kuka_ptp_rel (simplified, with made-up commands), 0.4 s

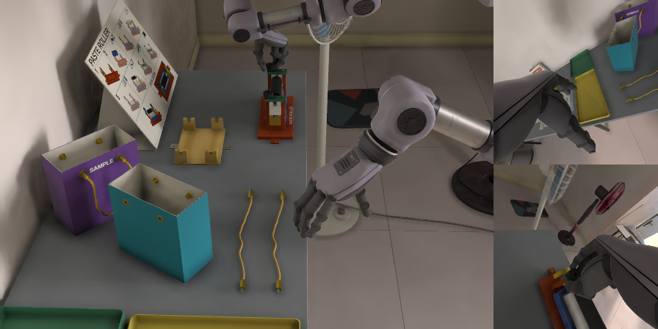R joints 10 27 67 7 -111 146, 316 -555 130, 0 0 -100, -93 -36 0, 22, tips 16 27 124, 22 64 125, 5 64 126, -12 42 56, -28 41 51. L joints -12 18 131 12 -81 12, 400 320 287, 0 0 -100, -100 0 0, 96, tips 15 12 123, 26 -105 124, 5 -106 125, -16 -106 122, -40 -102 103. Torso joints 663. Base. Camera 697 1204 1041, -14 -81 -57, -98 19 -3

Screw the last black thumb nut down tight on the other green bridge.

R: PTP_REL {A1 -11.29, A2 -1.19, A3 13.09, A4 -13.00, A5 12.21, A6 -26.45}
R: GRIP(33.7)
R: SET_thumb({thumb_x -0.6, thumb_y -6.1, thumb_z 0.3})
R: SET_index({index_x 0.4, index_y 7.0, index_z 0.2})
R: SET_middle({middle_x 0.0, middle_y 5.6, middle_z 0.3})
R: SET_ring({ring_x -0.1, ring_y -3.0, ring_z 6.2})
R: SET_little({little_x 0.8, little_y -3.1, little_z 5.2})
L: PTP_REL {A1 0.06, A2 -0.20, A3 -0.02, A4 -0.10, A5 -0.06, A6 -0.12}
